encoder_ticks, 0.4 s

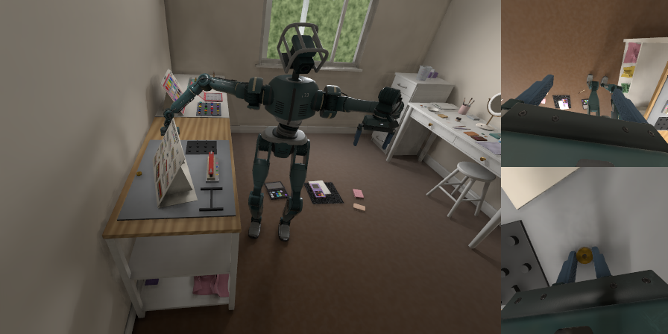R joints 81 110 -127 65 -52 49 -77, 113 -725 26, 16 4 -99, 24 -97 0, 29. L joints 108 52 -80 83 99 -116 34, 478 327 400, 0 0 -100, 0 -100 0, 110. Torso joints 413. Base. Camera 1451 -95 906, -81 -6 -59, -13 99 7
2973,3304,604,2791,1457,2602,1174,29,3279,2642,1140,2995,3175,733,2436,110,413,0,0,2048

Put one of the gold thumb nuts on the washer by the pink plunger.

2919,3359,730,2851,1386,2656,1225,23,3278,2643,1140,2997,3175,735,2436,110,414,0,0,2048
